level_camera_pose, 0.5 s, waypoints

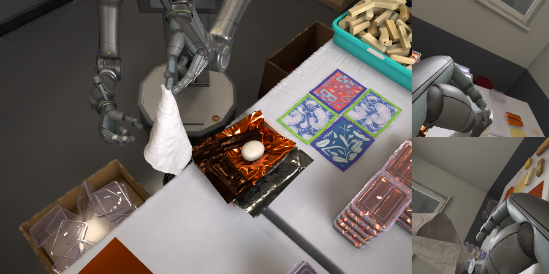R -198 898 599, 90 -18 -41, -41 0 -91, 17, tips 18 31 148, 18 80 149, 7 52 89, -12 48 79, -26 46 71. L -64 603 532, -44 47 -77, -87 1 50, 0, tips 18 -53 147, 19 -70 149, 8 -53 74, -12 -51 66, -26 -50 60. Camera 1842, 2 84 55, 100 -2 0
R450724400590482459459500409017t500500500i500500500m500500500r500500500l500500500 L484651383456547423413501550000t500500500i500500500m500500500r500500500l500500500

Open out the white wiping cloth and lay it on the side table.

Rr500501500l500501499 L484651383457546423413502550000t501489496i501512496m500500501l501500501
